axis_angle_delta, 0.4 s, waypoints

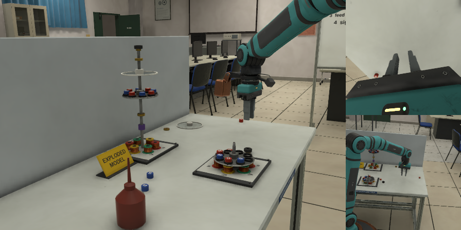R 538 -422 73, 0 1 -100, 10 100 1, 26. Camera 152 695 358, 53 -82 -23, -84 -54 -2

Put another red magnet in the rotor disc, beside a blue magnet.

position: 8.7 -16.0 -3.2; rotation: -0.02 -0.01 -1.00 15.5
